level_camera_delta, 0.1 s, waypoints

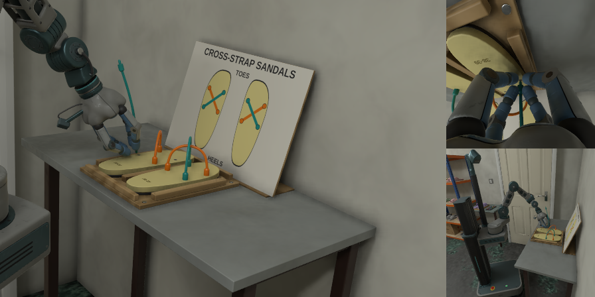R -190 433 1326, 52 82 22, 26 -40 88, 16, tips 0 -18 157, 18 0 157, 0 17 159, -17 0 159. Base. Camera 490, 3 30 95, 100 -10 0

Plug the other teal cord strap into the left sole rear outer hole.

R500499500501501501486i500500500m500486493r514500493 B500500500
